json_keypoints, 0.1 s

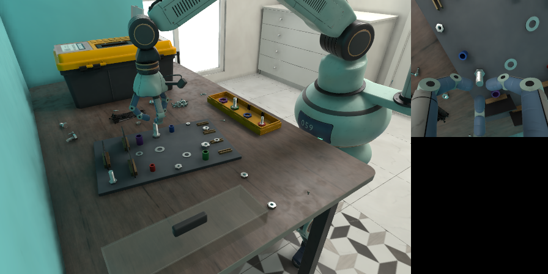R 575 -174 70, -1 0 -100, 90 44 -1, 25, tips 0 -20 133, 18 10 132, -18 11 133. Base. Camera 835 505 453, -46 -71 -53, -83 55 -1
{"arm": {"points": [575.5, -173.1, 190.4, 554.6, -183.4, 70.6, 594.7, -163.8, 70.3], "thumb": [0.0, -20.0, 132.7], "index": [17.6, 9.9, 132.4], "middle": [-17.9, 10.6, 132.8]}, "base": [0.0, 0.0, 0.000]}

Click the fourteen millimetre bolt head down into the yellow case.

{"arm": {"points": [575.4, -173.1, 183.4, 554.8, -183.3, 63.6, 594.5, -163.8, 63.3], "thumb": [0.0, -20.6, 132.6], "index": [17.4, 9.7, 132.2], "middle": [-17.7, 10.3, 132.7]}, "base": [-0.1, 0.0, 0.000]}
